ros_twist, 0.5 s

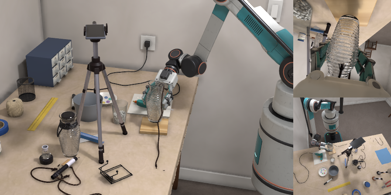R 586 -101 135, 23 85 -47, -96 26 0, 83. Camera 300 1512 1017, 17 -87 -47, -98 -21 3

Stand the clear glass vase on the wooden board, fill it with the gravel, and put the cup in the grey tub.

twist: {linear: {x: 0.001, y: 0.003, z: 0.000}, angular: {x: 0.00, y: 0.00, z: 0.00}}
gripper: {position: 0.074}
